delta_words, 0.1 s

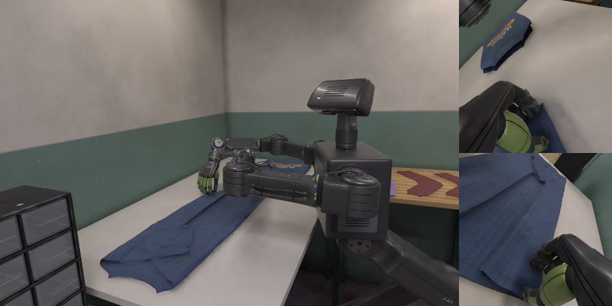R -96 443 1301, 0 100 -1, -45 -1 -90, 33, tips 15 22 125, 21 69 126, 4 70 126, -12 70 122, -27 73 109. L 112 443 1215, 0 100 2, -45 2 -89, 34, tips 15 -21 124, 21 -71 126, 4 -70 125, -12 -70 122, -27 -75 110. Base. Camera 461, -1 20 98, 100 4 0

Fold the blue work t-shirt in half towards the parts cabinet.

R left 2 down 3 near 3 tipaway 0 close 11t500505500i500493500m500494500r500494500l500495500 L left 2 down 3 near 4 tipaway 0 close 9t500496500i500505500m500505500r500506500l500504500 B500500500
